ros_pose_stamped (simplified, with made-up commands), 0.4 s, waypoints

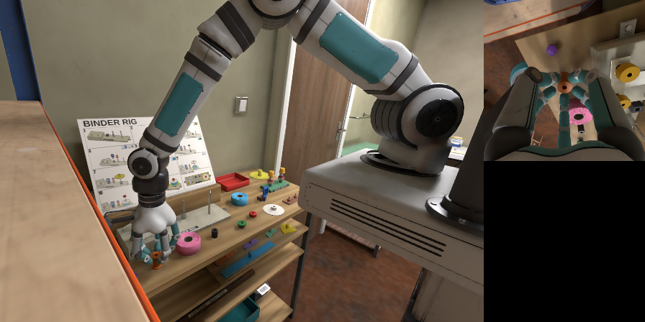R 438 386 41, 0 0 -100, 36 -93 0, 30, tips 0 -23 146, 22 -7 147, 13 18 147, -13 18 146, -22 -7 147. Base. Camera -32 563 458, 68 -66 -31, -68 -73 7
pose: {position: {x: 0.4383, y: 0.3859, z: 0.0406}, orientation: {x: 0.983, y: 0.185, z: -0.001, w: 0.001}}
gripper: {position: 0.0298}
thumb: {thumb_x: 0.0000, thumb_y: -0.0235, thumb_z: 0.1462}
index: {index_x: 0.0223, index_y: -0.0069, index_z: 0.1466}
middle: {middle_x: 0.0134, middle_y: 0.0183, middle_z: 0.1468}
ring: {ring_x: -0.0132, ring_y: 0.0182, ring_z: 0.1465}
little: {little_x: -0.0222, little_y: -0.0072, little_z: 0.1465}
base: {forward: 0.0000, left: 0.0000, turn_left: 0.000}

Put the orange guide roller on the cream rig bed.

pose: {position: {x: 0.4384, y: 0.3860, z: 0.0407}, orientation: {x: 0.983, y: 0.185, z: -0.001, w: 0.001}}
gripper: {position: 0.0075}
thumb: {thumb_x: 0.0000, thumb_y: -0.0172, thumb_z: 0.1468}
index: {index_x: 0.0161, index_y: -0.0052, index_z: 0.1467}
middle: {middle_x: 0.0097, middle_y: 0.0129, middle_z: 0.1469}
ring: {ring_x: -0.0095, ring_y: 0.0133, ring_z: 0.1465}
little: {little_x: -0.0175, little_y: -0.0053, little_z: 0.1467}
base: {forward: -0.0001, left: 0.0004, turn_left: 0.000}
